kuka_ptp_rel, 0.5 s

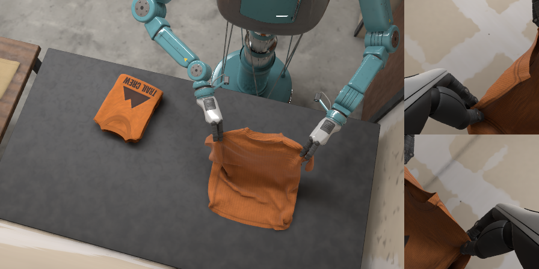R joints 50 36 -68 96 -9 -33 69, 595 -86 235, 56 25 -79, 72 33 62, 0, tips 16 40 126, 22 53 126, 4 48 125. L joints 25 33 -25 96 38 -26 1, 597 202 238, 57 -25 -78, -71 32 -63, 0, tips 16 -36 125, 22 -49 125, 4 -47 124. Torso joints 438. Base. Camera 1003 -26 1528, -30 -8 -95, -21 98 -2

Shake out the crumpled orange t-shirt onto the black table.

R: PTP_REL {A1 -3.68, A2 4.11, A3 -2.08, A4 4.96, A5 0.81, A6 2.26, A7 -1.62}
R: GRIP(0.3)
L: PTP_REL {A1 -10.43, A2 -1.72, A3 4.78, A4 7.71, A5 -8.69, A6 -4.15, A7 4.08}
